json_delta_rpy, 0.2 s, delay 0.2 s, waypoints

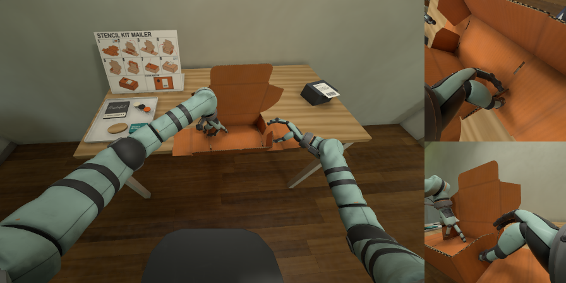R 539 -247 856, 14 88 -46, 87 11 47, 61, tips 11 2 105, 17 76 106, 4 75 106. L 574 21 809, 14 47 -87, -13 88 46, 49, tips 13 -27 104, 24 -44 101, 2 -134 79. Base. Head 0 46. Camera 146 0 1337, 58 0 -81, 0 -100 0

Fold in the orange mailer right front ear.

{"right": {"position": {"x": -7.9, "y": 54.0, "z": -2.0}, "rotation": {"roll": -0.3, "pitch": -0.6, "yaw": -0.7}, "grip": 0.75, "thumb": {"thumb_x": 2.1, "thumb_y": 1.0, "thumb_z": 0.1}, "index": {"index_x": 0.0, "index_y": 0.1, "index_z": 0.0}, "middle": {"middle_x": 0.0, "middle_y": 0.2, "middle_z": 0.0}}, "left": {"position": {"x": 0.1, "y": 2.7, "z": -8.0}, "rotation": {"roll": 5.9, "pitch": 0.9, "yaw": 0.2}, "grip": 0.42, "thumb": {"thumb_x": 1.2, "thumb_y": -14.5, "thumb_z": -3.7}, "index": {"index_x": -8.8, "index_y": 14.2, "index_z": -7.9}, "middle": {"middle_x": 1.0, "middle_y": 10.4, "middle_z": 12.5}}, "base": {"forward": -0.1, "left": -0.1, "turn_left": 0.0}}
